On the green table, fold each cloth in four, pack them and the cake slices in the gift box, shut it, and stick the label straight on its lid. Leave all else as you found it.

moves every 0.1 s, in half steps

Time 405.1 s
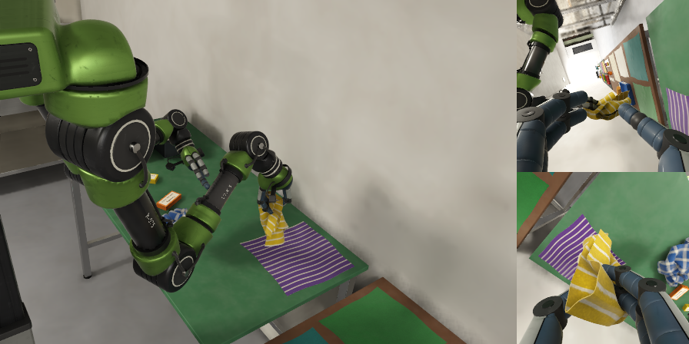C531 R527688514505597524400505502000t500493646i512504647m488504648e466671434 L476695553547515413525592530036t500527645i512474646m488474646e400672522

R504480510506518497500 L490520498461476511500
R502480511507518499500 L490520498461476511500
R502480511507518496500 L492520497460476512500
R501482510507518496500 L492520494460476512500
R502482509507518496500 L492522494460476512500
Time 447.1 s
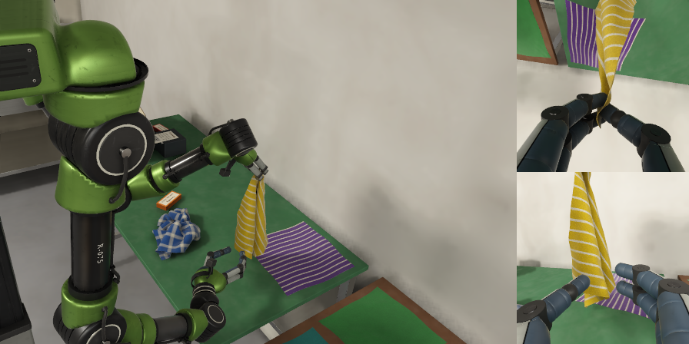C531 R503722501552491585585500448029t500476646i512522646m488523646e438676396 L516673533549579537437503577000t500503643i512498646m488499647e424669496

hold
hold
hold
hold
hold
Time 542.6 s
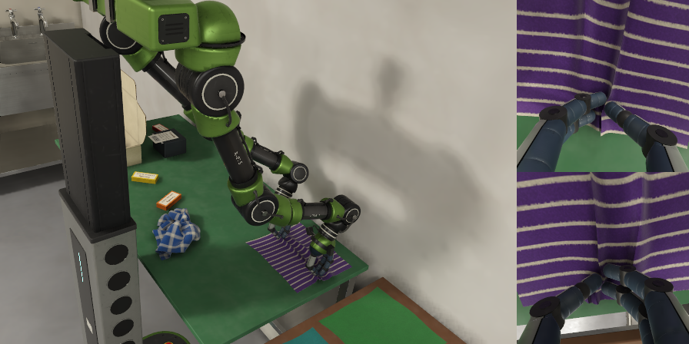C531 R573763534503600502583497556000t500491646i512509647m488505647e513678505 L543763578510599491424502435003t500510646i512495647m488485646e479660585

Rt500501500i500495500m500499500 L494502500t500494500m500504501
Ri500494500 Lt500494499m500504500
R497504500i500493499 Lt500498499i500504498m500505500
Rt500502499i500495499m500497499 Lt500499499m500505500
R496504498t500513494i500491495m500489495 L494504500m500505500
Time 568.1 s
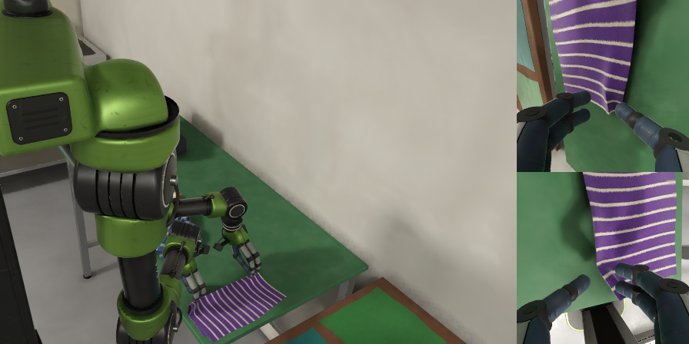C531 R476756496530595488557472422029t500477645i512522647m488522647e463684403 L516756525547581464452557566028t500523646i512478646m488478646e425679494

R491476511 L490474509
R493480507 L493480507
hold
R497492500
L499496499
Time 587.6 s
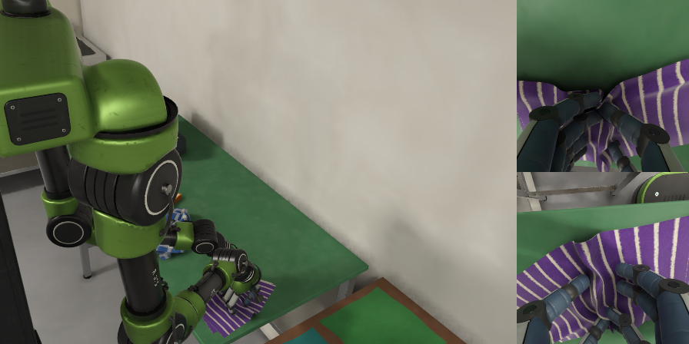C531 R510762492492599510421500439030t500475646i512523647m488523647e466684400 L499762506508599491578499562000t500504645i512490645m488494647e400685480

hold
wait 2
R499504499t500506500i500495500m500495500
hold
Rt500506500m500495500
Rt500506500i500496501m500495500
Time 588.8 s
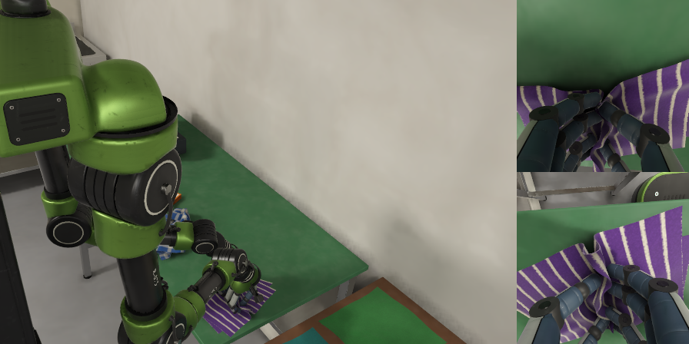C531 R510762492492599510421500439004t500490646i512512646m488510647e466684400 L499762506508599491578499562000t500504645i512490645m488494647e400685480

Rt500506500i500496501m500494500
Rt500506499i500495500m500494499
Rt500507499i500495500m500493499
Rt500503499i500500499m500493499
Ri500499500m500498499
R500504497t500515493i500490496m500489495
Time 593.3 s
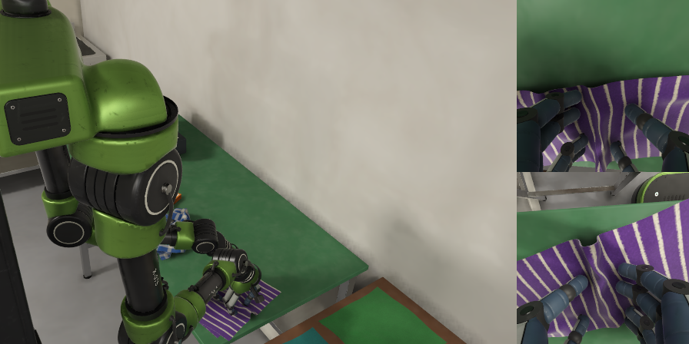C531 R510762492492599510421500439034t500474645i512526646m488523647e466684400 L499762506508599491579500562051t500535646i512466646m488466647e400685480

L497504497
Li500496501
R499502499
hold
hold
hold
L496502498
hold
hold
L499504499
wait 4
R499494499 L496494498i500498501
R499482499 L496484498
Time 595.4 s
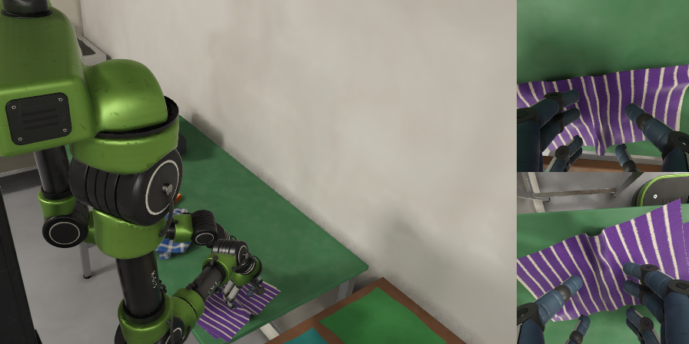C531 R511753492494599510422501438053t500464645i512534647m488534647e465685397 L499754506508599491578499562052t500535646i512466647m488466647e398685479

R505444493497500500500 L496444504501500501500
R503446492 L494446505
R503446492 L493446507
R502454493 L493454504
R500464494 L494464503
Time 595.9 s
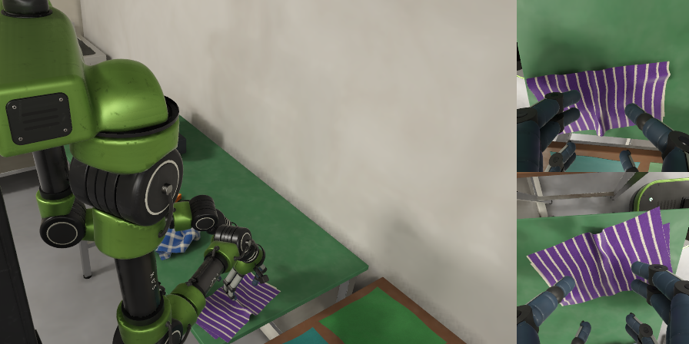C531 R512742490494599509422500438065t500458645i512541646m488540647e465685396 L498742507507599492578499562052t500535646i512466647m488466647e396685479

R499478496 L496478501
hold
hold
hold
R497508503500498500500t500504500i500496500m500496500 L497506500500498500500t500502500i500498500m500498500
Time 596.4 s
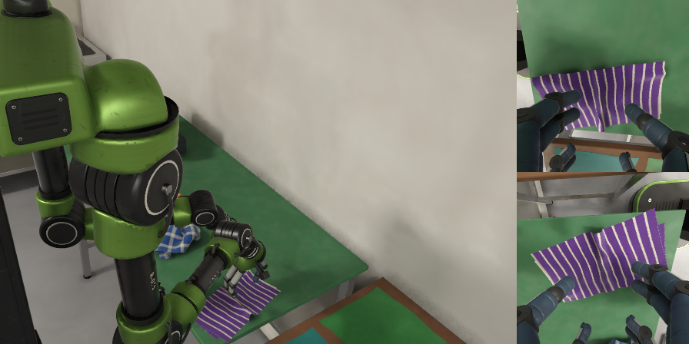C531 R512739490494599508422500438065t500458645i512541646m488540647e465685396 L498740508507599492578500562052t500535646i512466647m488466647e396685479

R495516507500494500500t500505500i500495500m500495500 L494516500500494500500
R492530512500490500500t500501500i500499500m500500499 L492528500500490500500
R491540517501486501500t500507499i500494499m500495499 L489538499500486500500
R491546517503482500500t500501500i500498500m500498500 L489546499499482499500
R492550515503482500500t500506500i500495500m500494500 L492550497499482499500
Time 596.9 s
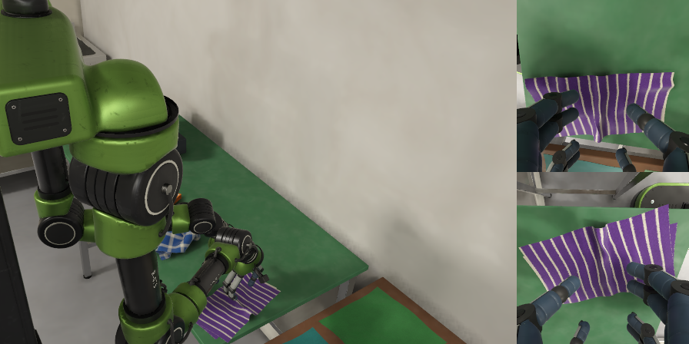C531 R510746493492599508427500432054t500465645i512535646m488535646e465685398 L496746508508599492573500568055t500536646i512465647m488464647e395685479

R495550513503482500500t500499501i500500501m500500501 L495550494499482499500
R497552508501482501500m500501500 L498552491500482500500
R498552507500484500500 L500552492500484500500
R500552503500488500500 L500552492500488500500
R499544501t500499500 L499544496
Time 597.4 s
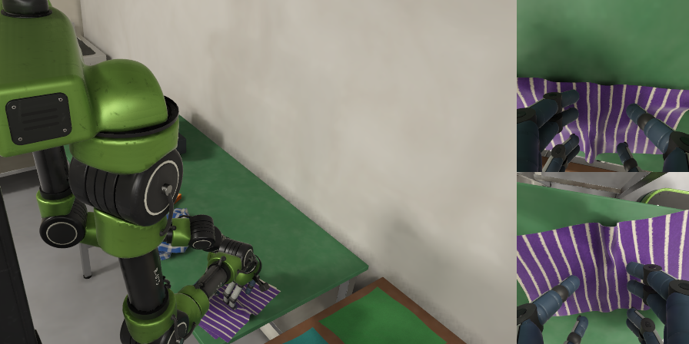C531 R510758495491599507436500423054t500464646i512535647m488535646e467684401 L496758507509599492564500577055t500536646i512464647m488464647e397685479

R499534499 L497534497500496500500
R499520499501498499500 L499520499
hold
L499502499
hold
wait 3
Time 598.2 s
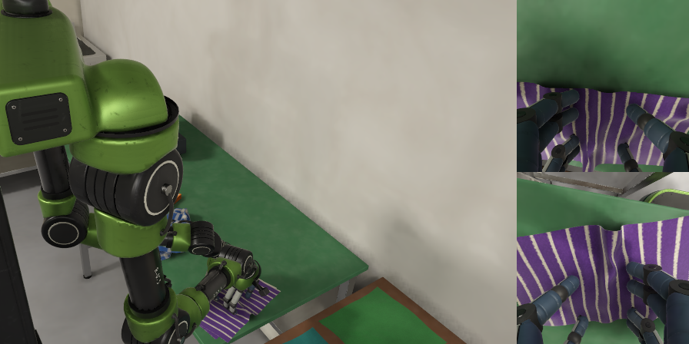C531 R510762495491599508437501422055t500463646i512535647m488535646e467684402 L496762507509599492563500577055t500536646i512464647m488464647e398685479

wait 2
R499500499 L497500500
R499504499 L499504499
R497506500 L499506499
R497506500 L500506500
R497506500 L500508500
L499508499
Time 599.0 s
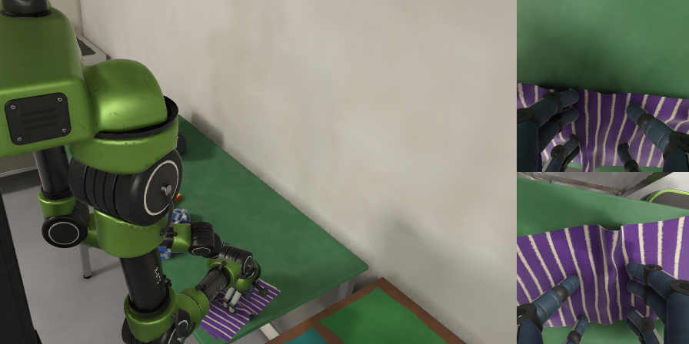C531 R510762495491599508437500422055t500463646i512535647m488535646e468684402 L496762507509599492563500577055t500536646i512464646m488464647e398685479

R499506499i500501500 L499508499
Li500501501
hold
L499506499
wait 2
Rt500505500i500496501m500495500 Lt500495500i500505501m500505500
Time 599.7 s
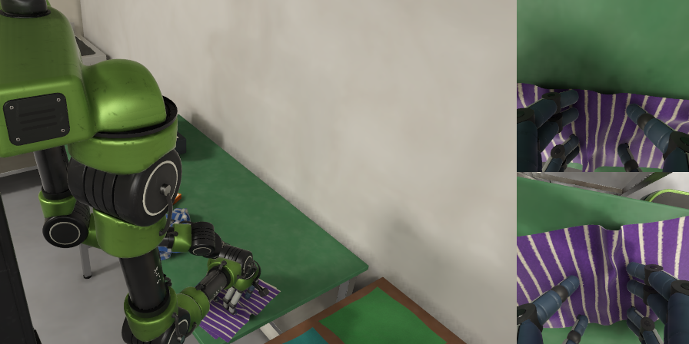C531 R510762495491599507437500422055t500464646i512535646m488535646e468684403 L496763507508599492564501577055t500536646i512464646m488464647e399685479

L499504499
R499506499t500505500m500495500 Lt500495500m500505500
Rt500505500i500495501m500495500 Lt500495500i500505500m500505500
Rt500505500m500495500 Lt500495500i500505500m500505500
R499504499t500506500m500495500 L497506500t500495500m500505500
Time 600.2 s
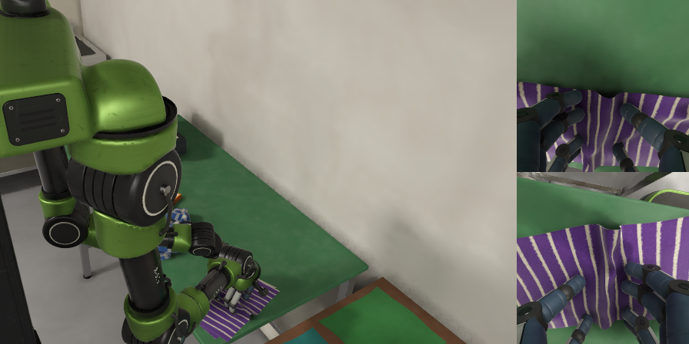C531 R510762495491599507437500423043t500471646i512533646m488528647e468684403 L496763506509599492563501577043t500529646i512468646m488471647e399685479

Rt500506500i500495500m500495500 Lt500495500i500504501m500505500
Rt500506500i500495500m500495500 Lt500495500i500504501m500505500
R499506499t500506500i500495500m500495500 L497506500t500495500m500505500
Rt500506500m500495500 Lt500495500i500504501m500505500
Rt500506500i500496501m500495500 Lt500495500i500504501m500505500
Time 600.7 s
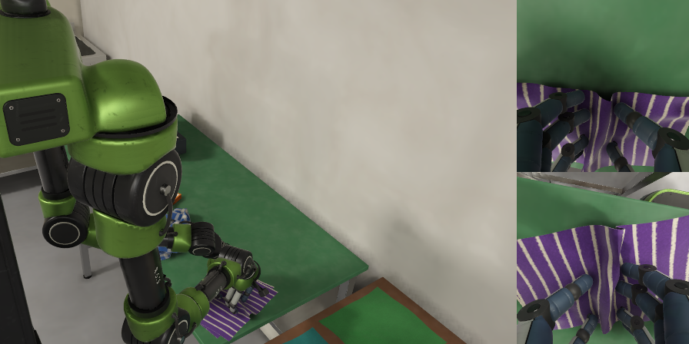C531 R510762495491599507437500423027t500480646i512529646m488521646e468684402 L496763506509599492563501577029t500521646i512471646m488479647e399685479

Rt500506500i500496501m500495500 L499506501501500499500t500495500m500505500
Rt500506500i500496501m500495500 Lt500495500i500505500m500505500
R500506500t500506499i500496500m500495500 Lt500495500m500505500
Rt500506500i500496500m500495500 Lt500495500i500504500m500505500
Rt500505500i500496500m500495500 Lt500495500i500504501m500505500
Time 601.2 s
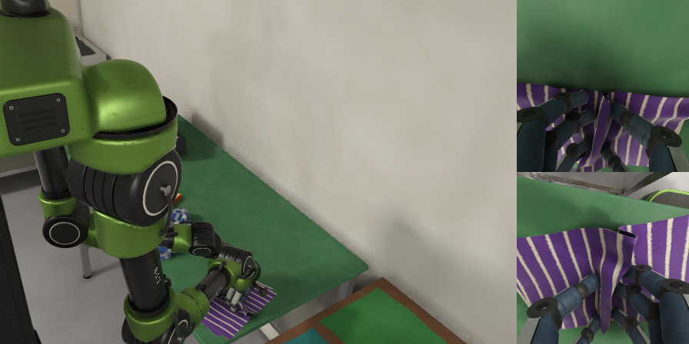C531 R510762495491599507437500423013t500489646i512524646m488514647e468684402 L496763507509599492563500577016t500514646i512475646m488486647e399685479

Rt500505500m500495500 Lt500495500m500505500
Rt500505500i500497501m500495500 L496506498t500495500i500503501m500505500
Rt500505500i500497501m500495500 Lt500495500i500504501m500505500
Rt500505500i500497501m500495500 Lt500494500m500506500
Rt500505500i500496501m500494500 L497508500t500494500i500504501m500506500
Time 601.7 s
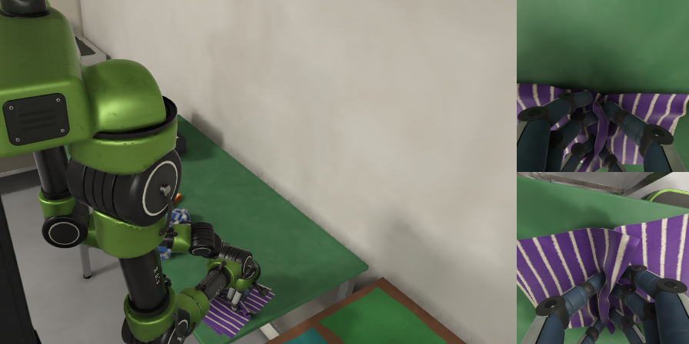C531 R510762495491599508437500422003t500495646i512519646m488510647e468684402 L496762507509599492563500577006t500508646i512480646m488491648e398685479

Ri500496500m500493499 L497508500t500493499i500504500m500507499
Rt500502499i500496500m500492499 Lt500498499i500505500m500503499
Ri500495500m500497498 L497508500i500505500m500503498
Ri500495500 Li500505500
Ri500495500 Li500505500
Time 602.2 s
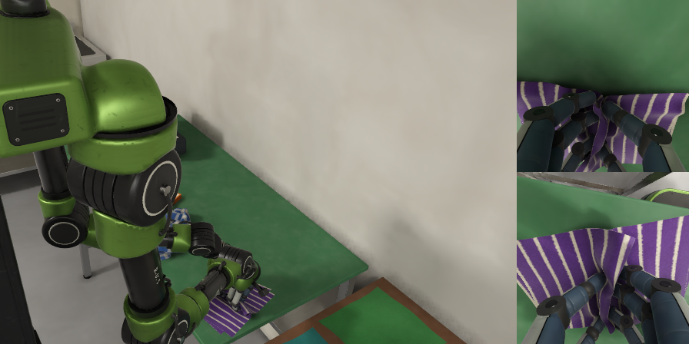C531 R510762495491599508437501423000t500495646i512515646m488509648e468684402 L496762507509599492563500577003t500508646i512484646m488491648e398685479

Ri500495500 Li500505500
Ri500495500 Li500505500
Ri500499500 Li500505500
Rt500513494i500492497m500489496 Li500505500
Rt500522487i500484493m500481491 Lt500492497i500504499m500507498
Rt500529480i500478489m500475486 Lt500482490i500512495m500515493
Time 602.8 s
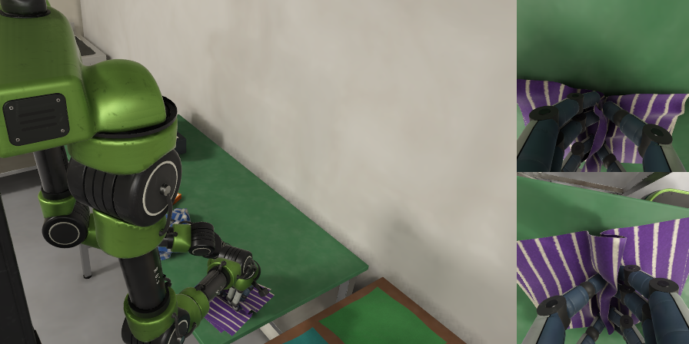C531 R510762495491599508437501423000t500496646i512513646m488509647e468684402 L496762507509599492563500577001t500508646i512488647m488491647e398685479

Rt500528481m500475487 Lt500473483i500519491m500523488
Ri500479490 Lt500472482i500520490m500525487
hold
Li500517491
hold
L494508500
hold
hold
R497508497
hold
R500506497
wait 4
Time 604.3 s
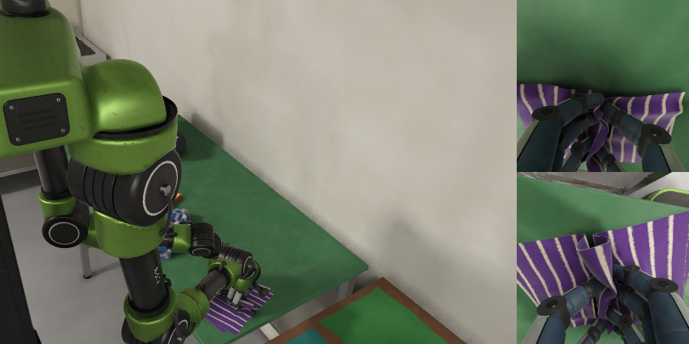C531 R510763495491599508437501422000t500497645i512512646m488509647e468684402 L496763507510599492563500577000t500504644i512492645m488492647e398685479

hold
hold
hold
R497506497
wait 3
R499498499499500501500 L496498498
R499488499499502501500 L494488497
R499472499 L496472498500502503500
R499456499 L496456498
R499446499500502500500 L499446499
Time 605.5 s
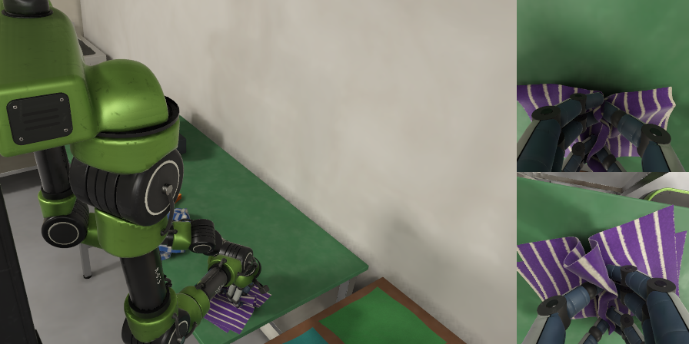C531 R510759496491599507436500423000t500498644i512509645m488509647e467684401 L496759507509599492564500577000t500504644i512492645m488492647e397685479

R497444497 L497444497
R497444497 L499444499501502501500
R499444499500502500500 L499444499
R500444500 L501444499500502500500
R500444500i500483492 L501444499
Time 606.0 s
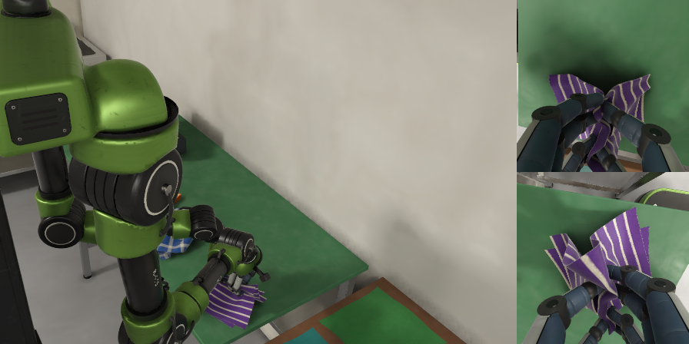C531 R510747495491599508435500424000t500498644i512509645m488509647e466684400 L496747506508599492565500576000t500504644i512492645m488492647e396685479

R499444499500502500500 L500444497500502500500
R497444497500504500500 L499444496500504500500
R498444491500506500500 L499446493500506500500
R498444486500508500500 L501446489500508500500
R497446481499508501500 L502448485500508500500
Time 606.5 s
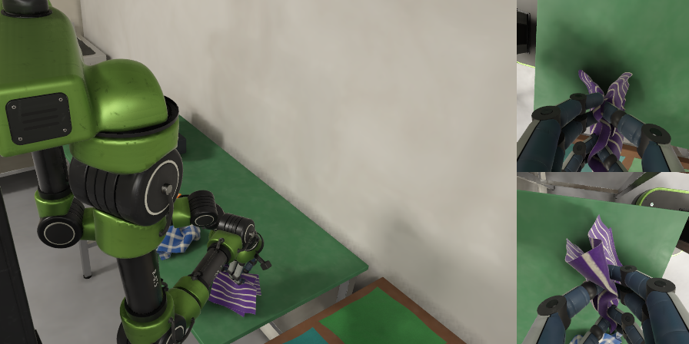C531 R509735495491599508433500426000t500498644i512509645m488509647e466684399 L496736506508599492567500574000t500504644i512492645m488493647e396685479

R497448479499510501500 L502448482500510500500
R497448476500510500500 L501448480500510500500
R497448476500508500500 L501448480500508500500
R497448476500508500500 L499448482500508500500
R495448477500508500500 L499448482500508500500
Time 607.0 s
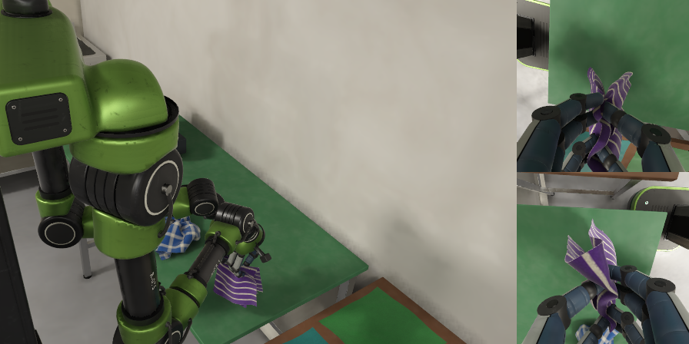C531 R509724490491599509428500431000t500498644i512509645m488509647e465685396 L497725502508599492572500570000t500504644i512492645m488493647e396685479

R494448478500510500500 L499448482499510501500
R492448480500510500500 L497448481499510501500
R491448478499510501500 L497448481500510500500
R491448478497508500500 L497448481500510500500
R491448478499508499500 L497448481500510500500
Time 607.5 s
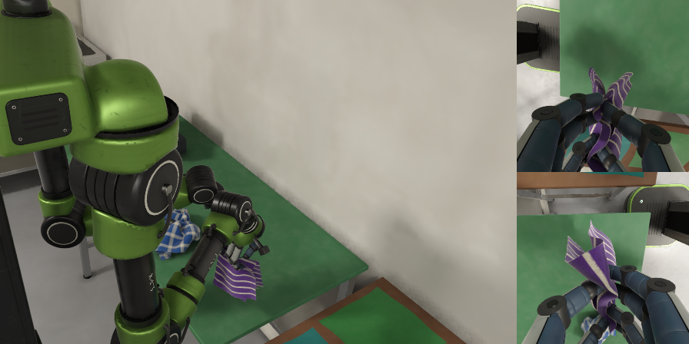C531 R508713486492599509423500436000t500498644i512509645m488509647e464685395 L497714498507599491576500564000t500504644i512492645m488493647e398685479

R490450480500508500500 L495450483500508500500
R491458481500508500500 L494456484500508500500
R492466485 L494466487
R493480490500504500500 L496480493
hold
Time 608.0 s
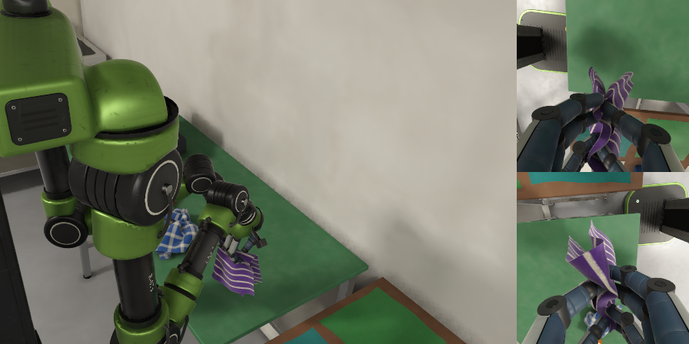C531 R507706482493599510421500439000t500498644i512509645m488509647e464685394 L496706495507599491579500561000t500504644i512492645m488493647e400685479

hold
R499498499499500501500
hold
hold
hold
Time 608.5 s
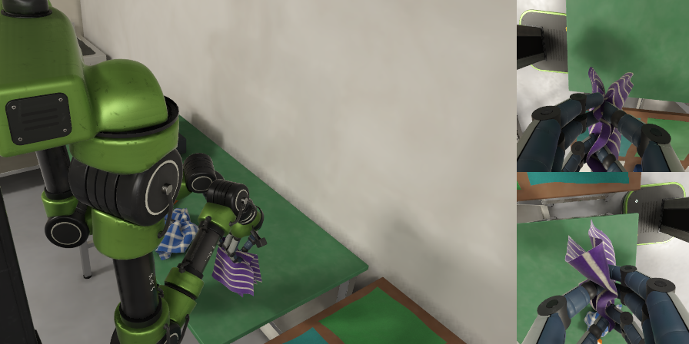C531 R506705482492599509420499440000t500498644i512509645m488509647e464685395 L496705495507599491580500561000t500504644i512492645m488493647e400685479

hold
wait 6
B500502500
B500506500
B499511500
B499515500
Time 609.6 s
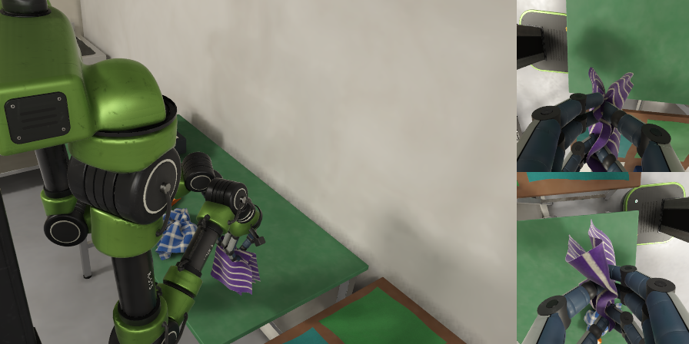C531 R505705484492599509420499440000t500498644i512509645m488509647e462685397 L495705497506599491580500561000t500504644i512492645m488493647e399685481

B499519500
B498523500
B498527499
B498531499
B497534500
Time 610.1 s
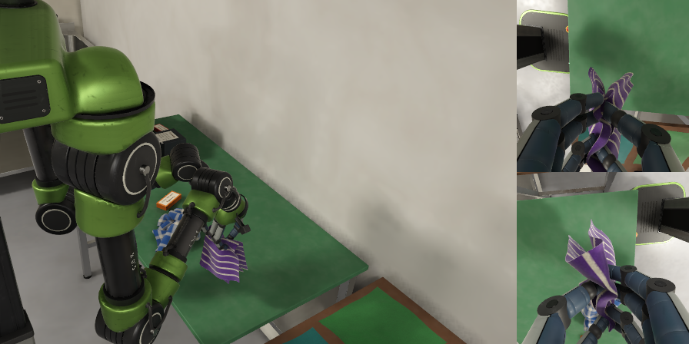C531 R496705493492599509420499440000t500498644i512509645m488509647e454685407 L486705507507599491580500560000t500504644i512492645m488493647e390685491

B497538500
B497542499
B497545499
B496548500
B496551500
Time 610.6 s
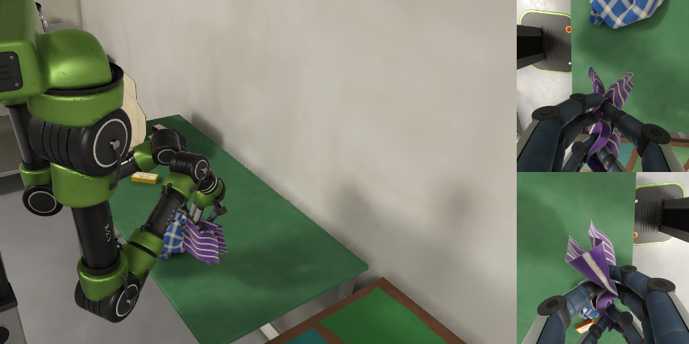C531 R481705511492599509420499440000t500498644i512509645m488509647e438685424 L471705524507599491580500560000t500504644i512492645m488493647e375685509

B496554499
B496557499
B496560499
B496562499
B496563499
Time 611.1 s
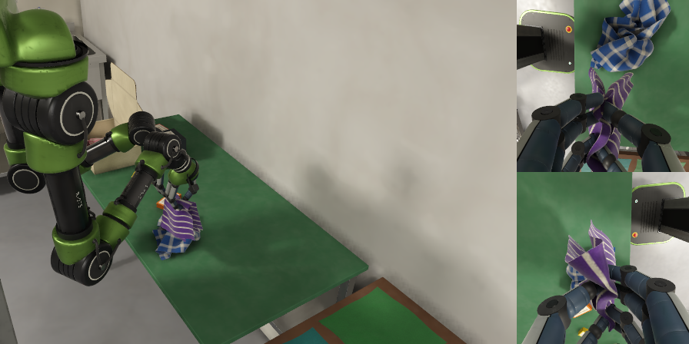C531 R461705535492599509420499440000t500498644i512509645m488509647e418685448 L451705548507599491580500560000t500504644i512492645m488493647e355685533

B495565499
B495567499
B495569500
L496498498 B495570500
B495570499
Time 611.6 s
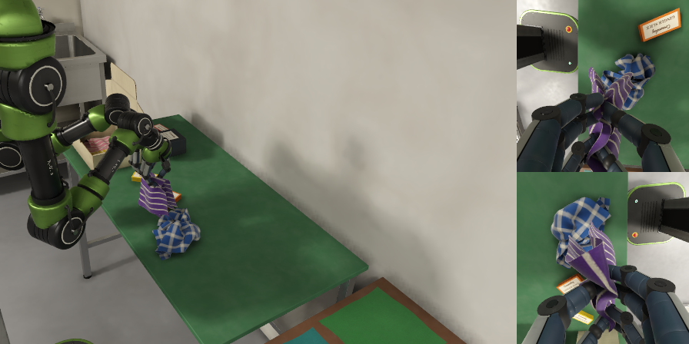C531 R434705565492599509420499441000t500498644i512509645m488509647e393685476 L424705579507599491580500560000t500504644i512492645m488493647e331685561

B495571499
B495572499
B495572499
B495571499
B495571499
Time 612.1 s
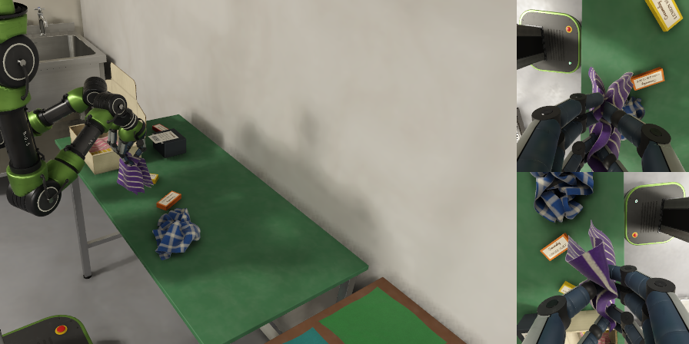C531 R409705595492599509419499441000t500498644i512509645m488509647e368685505 L399705608507599490580500560000t500504644i512492645m488493647e306685591

B495571499
B495570499
B495569499
B495568499
B495566500
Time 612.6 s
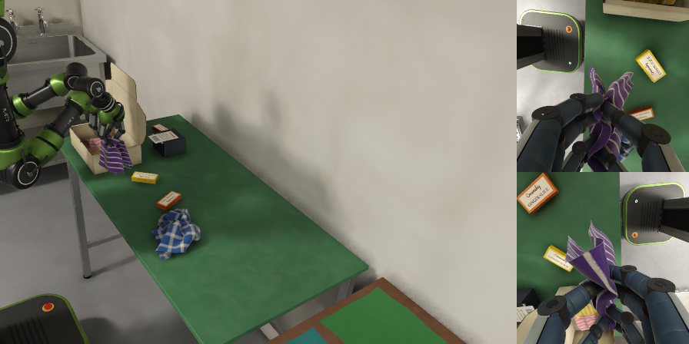C531 R387705621492599509419499441000t500498644i512509645m488509647e343685534 L377705634507599490581500559000t500504644i512492645m488493647e281685620

B495564500
B495562499
B496561499
B496558499
B496555499
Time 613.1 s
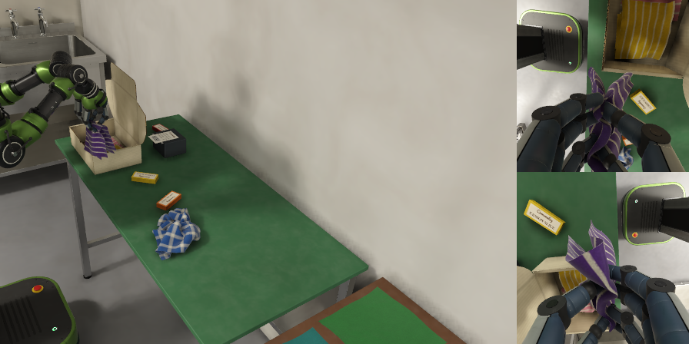C531 R366705647492599509419499441000t500498644i512509645m488509647e322685560 L356705660507599490581500559000t500504644i512492645m488493647e260685646

B496552499
B497550500
B497546500
B497543499
B497539499
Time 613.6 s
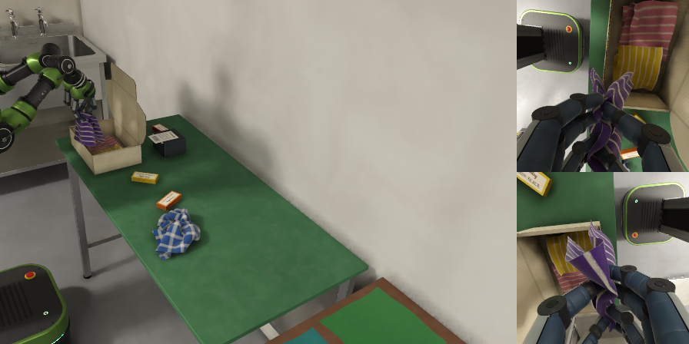C531 R349705667492599509419499442000t500498644i512509645m488509647e305685580 L339705680507599490581500559000t500504644i512492645m488493647e243685666

B497536500
B497532500
B498529500
B499525500
B499520499
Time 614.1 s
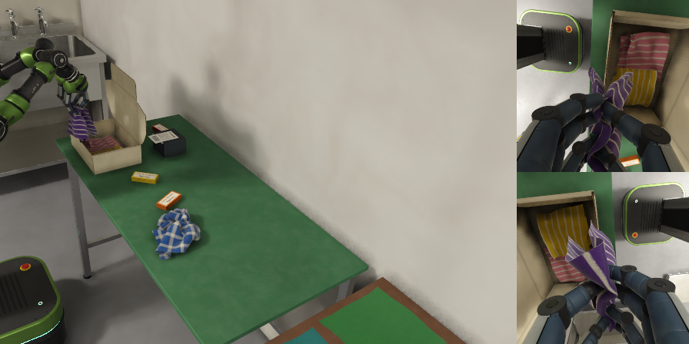C531 R338705680492599509419499442000t500498644i512509645m488509647e294685593 L328705693507599490581500559000t500504644i512492645m488493647e232685679

B499516499
B499512500
B499508500
hold
hold
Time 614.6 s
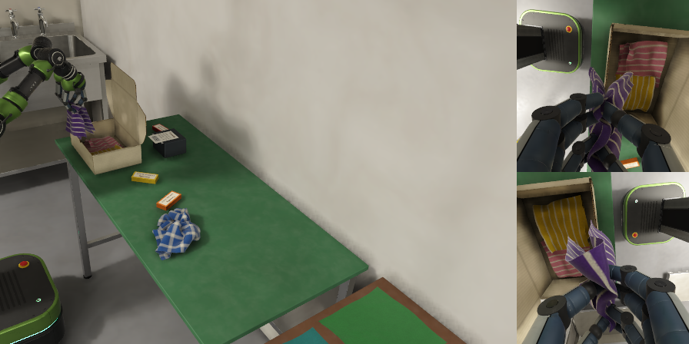C531 R334705684492599509419499442000t500498644i512509645m488509647e290685598 L324705698507599490581500559000t500504644i512492645m488493647e228685684

hold
hold
hold
hold
hold
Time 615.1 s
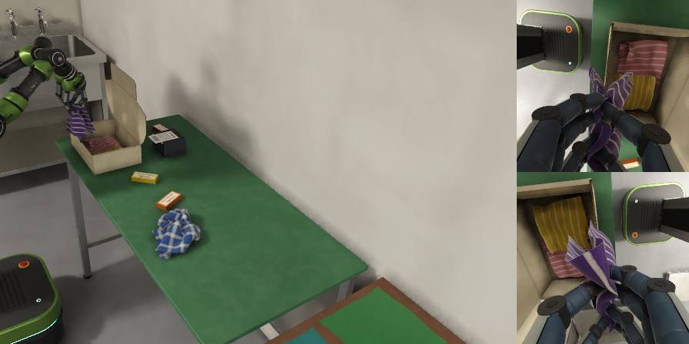C531 R335705684492599509419499442000t500498644i512509645m488509647e290685598 L325705697506599490581500559000t500504644i512492645m488493647e228685684

hold
hold
hold
hold
hold
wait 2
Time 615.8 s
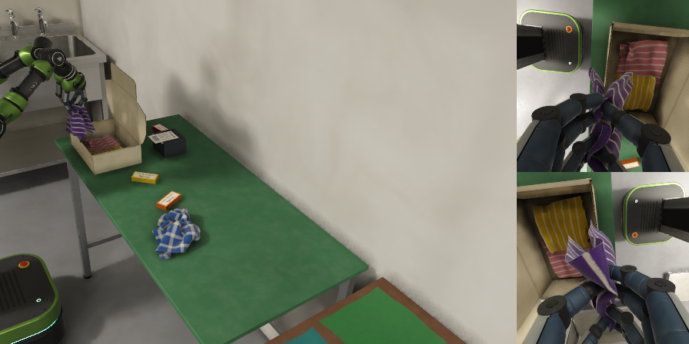C531 R335705684492599509419499442000t500498644i512509645m488509647e290685598 L325705697506599490581500559000t500504644i512492645m488493647e228685684

hold
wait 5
R490498501 L490498501
R479500503499500501500 L479500503499500501500
R464500505496500504500 L464500505496500504500
R454500506495500507500 L453502508495500507500
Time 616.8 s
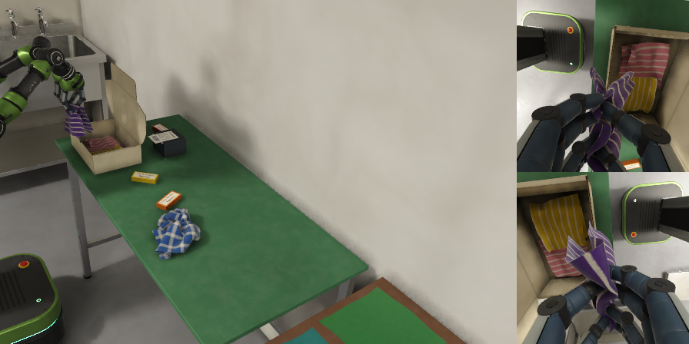C531 R332705684491599509419498442000t500498644i512509645m488509647e290685598 L322705698506599490581502559000t500504644i512492645m488493647e226685683

R447502508495500507500 L447502508495500507500
R444504507495500507500 L444504507494500508500
R443506506494498508500 L444504507494500508500
R446510503494498508500 L447508505492500510500
R449514498494498511500 L449512498492500510500
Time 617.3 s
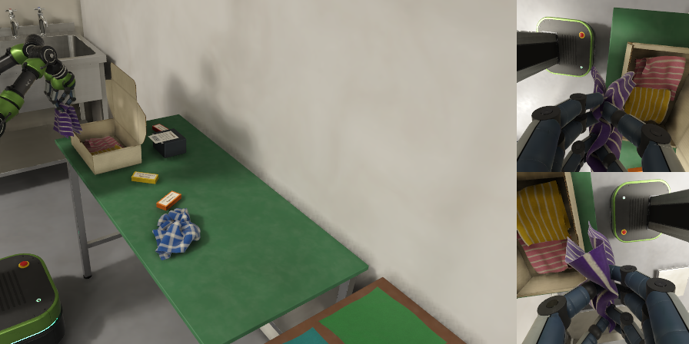C531 R321706686486599505419491441000t500498644i512509645m488509647e290685598 L311706699500599485581509559000t500504644i512492645m488493647e219685682

R454520491492500512500 L454518491491500511500
R458528484494500511500 L458528484492500510500
R466536480494500508500 L467536482495500510500
R474544480495500507500 L474544480495500507500
R480548484495500507500 L480546484495500507500
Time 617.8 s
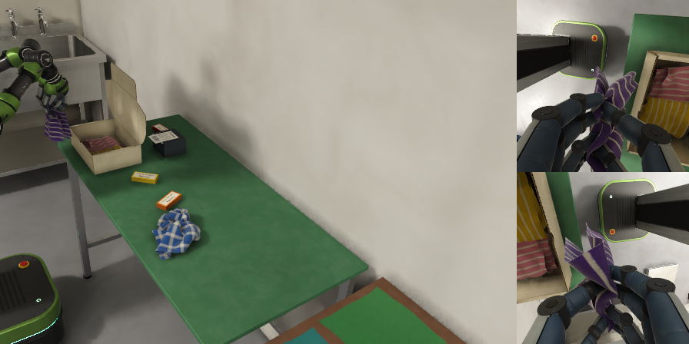C531 R312713683479598500420483442000t500498644i512509645m488509647e288685595 L303712697493598480580517558000t500504644i512492645m488493647e213684681

R488550490495500507500 L485552489
R493552495 L493552495497500506500
R501554501 L501554501
R508552506 L508552506
R515548511 L515548511
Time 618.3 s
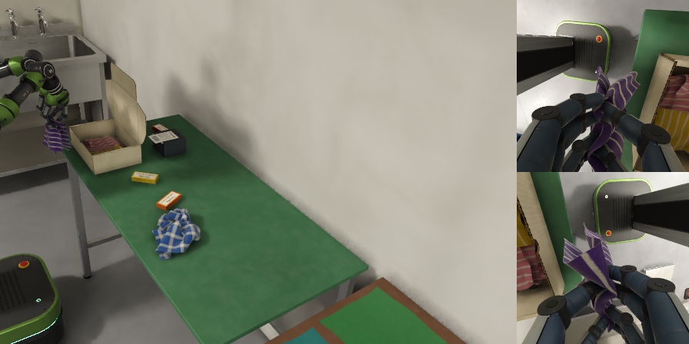C531 R311724683476597498421479442000t500498644i512509645m488509647e288685593 L302724696490597478579521557000t500504644i512492645m488493647e211684680

R522544515500500500500 L522544515
R529536520499500501500 L530534521500500500500
R536526524 L537526526499500501500
R540518529500500503500 L540518529
R543514529500500503500 L541514530497500503500
